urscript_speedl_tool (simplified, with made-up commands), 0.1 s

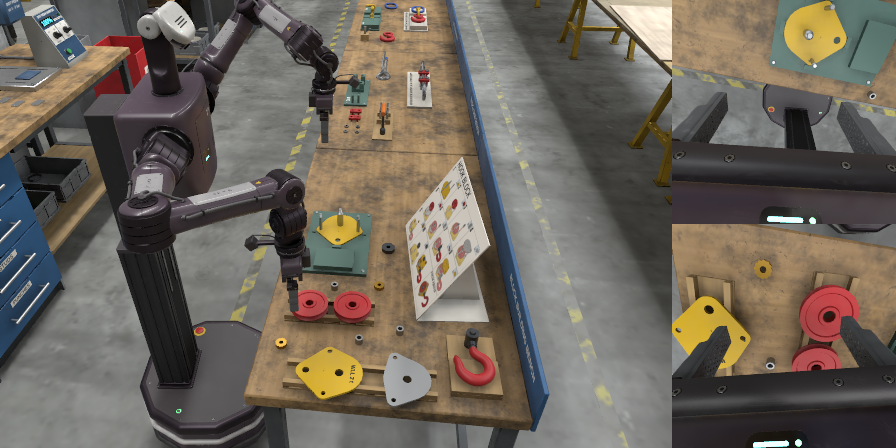R -113 893 935, -1 100 0, -12 0 99, 110. L -39 724 1443, -1 100 0, 1 0 -100, 110. Base. Camera 1920, -1 60 80, 100 1 0

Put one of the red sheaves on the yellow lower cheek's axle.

right: speedl(in_tool([0.005, 0.003, -0.003, 0.00, 0.00, 0.00]), a=5)
right: rq_move(0)
left: speedl(in_tool([-0.007, -0.002, -0.003, 0.00, 0.00, 0.00]), a=5)
left: rq_move(0)
set_base([0.127, 0.112, 0.19])
